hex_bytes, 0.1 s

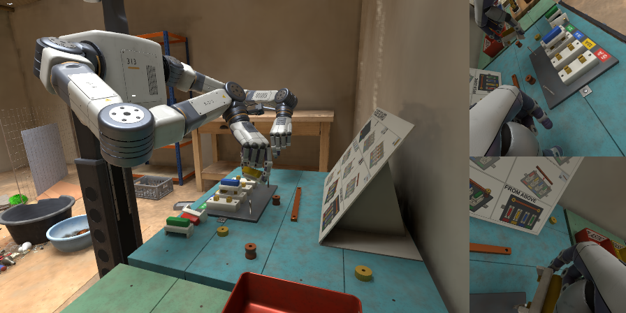R 42 216 643, -9 99 -8, 61 -1 -79, 40, tips 16 9 125, 17 83 126, 6 45 63, -10 43 56, -22 42 51. L 150 240 942, 0 100 0, 36 0 93, 13, tips 15 -27 125, 15 -67 125, 6 -43 74, -10 -40 66, -21 -39 60. Base. Camera 1138, -1 25 97, 100 5 0

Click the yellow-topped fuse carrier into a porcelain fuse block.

88A6F57E07A36A46E9BE1800800800800800800800800800800800800800800800800800800800800800DE6800800800800800800800800800800800800800800800800800800
